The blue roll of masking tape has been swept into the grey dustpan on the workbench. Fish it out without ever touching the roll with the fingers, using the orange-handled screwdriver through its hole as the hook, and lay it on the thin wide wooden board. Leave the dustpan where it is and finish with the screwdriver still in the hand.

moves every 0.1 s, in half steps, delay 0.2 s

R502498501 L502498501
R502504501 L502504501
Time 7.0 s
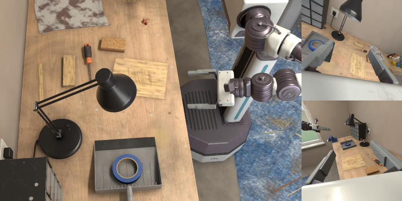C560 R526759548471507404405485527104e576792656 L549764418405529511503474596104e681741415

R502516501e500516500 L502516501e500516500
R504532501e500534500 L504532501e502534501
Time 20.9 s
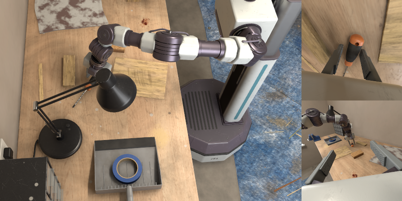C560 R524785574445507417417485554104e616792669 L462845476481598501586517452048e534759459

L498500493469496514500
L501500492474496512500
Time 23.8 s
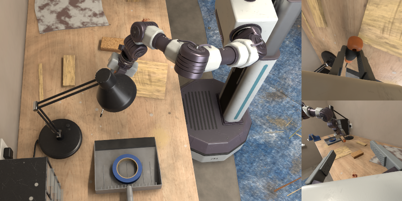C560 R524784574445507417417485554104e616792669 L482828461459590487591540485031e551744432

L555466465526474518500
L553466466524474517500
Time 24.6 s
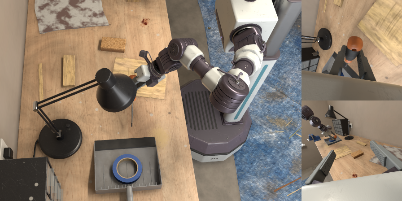C560 R524784574445507417417485554104e615792669 L503814447439579498574557536031e583749402

L526470458524472517500
L523470455524474517500
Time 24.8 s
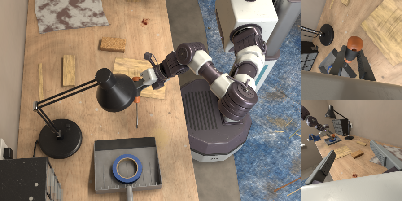C560 R524784574445507417417485554104e615792669 L506811443435576499567557548031e589752398

L519472454524474517500
L516472449523472519500
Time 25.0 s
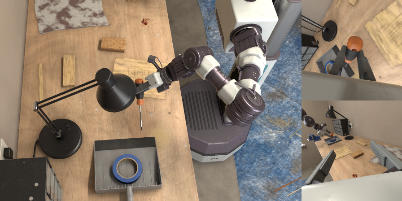C560 R524784574445507417417485554104e615791669 L507809440432573499560557556031e592754396

L511474445523472519500
L506476443524474517500
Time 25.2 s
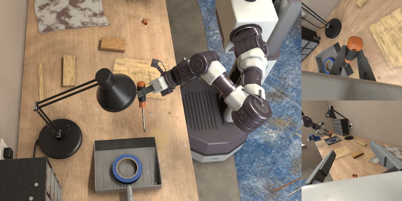C560 R524784574445507417417485554104e615791669 L509806435428569499552555565031e599758393

L499478438524474517500
L496480435524474517500
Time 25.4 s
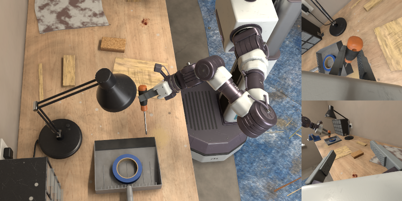C560 R524784574445507417417485554104e615791669 L510804430424565497542552574031e604763390

L492482427523472519500
L487484423523472519500
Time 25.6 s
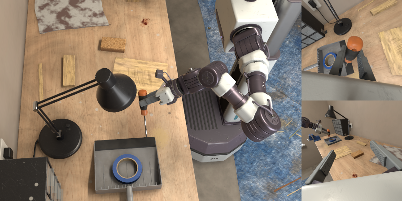C560 R524784574445507417417485554104e615791669 L509802424421561496532548582031e609768389

L479486416523472519500
L475486410524474517500
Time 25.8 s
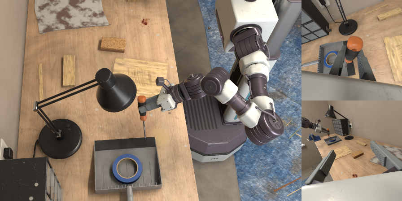C560 R524784574445507417417485554104e615791669 L508800414417555492518541589031e615775387

L469488402524474517500
L466490399523474519500
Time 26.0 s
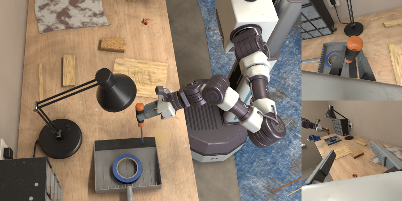C560 R524784574445507417417485554104e615791669 L506799408415552489511536593031e616777387

L465494402521474518500
L467496409518478515500
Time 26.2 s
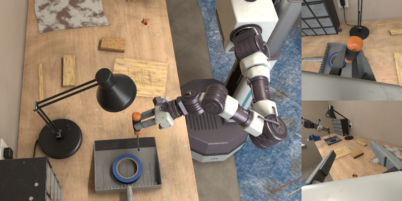C560 R524784574445507417417485554104e615791669 L502798398414549486501528596031e618779387

L473496429515482512500
L480496450509488510500
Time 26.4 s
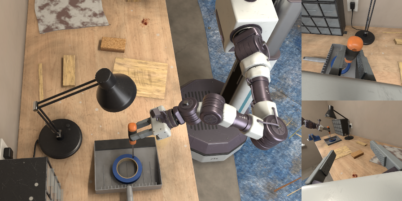C560 R524784574445507417417485554104e615791669 L498798386412544481489519598031e619781387

L490496475504494506500
L498496493
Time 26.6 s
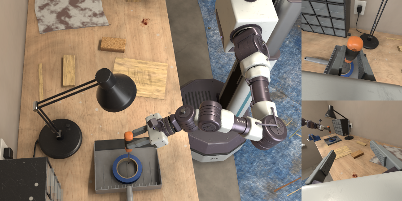C560 R524784573445507417417485554104e615791669 L496798381412543480485515598031e619781387

hold
hold
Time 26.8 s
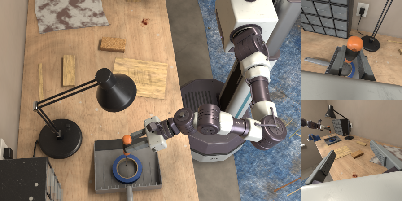C560 R524784573445507417417485554104e615791669 L495798379412542479483514598031e619781387

hold
hold
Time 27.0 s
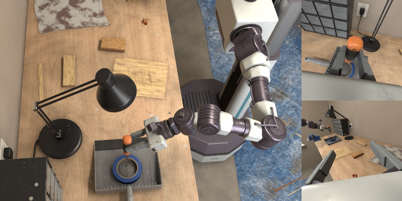C560 R524784574445507417417485554104e615791669 L495798379412542479483514598031e619781387

hold
L501496504
L500496506
hold
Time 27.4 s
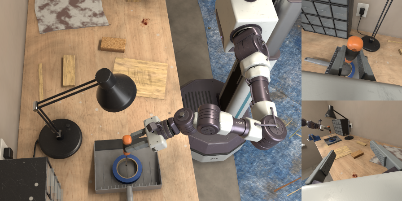C560 R524784574445507417417485554104e615791669 L495798379412542479483514598031e618781387

hold
hold
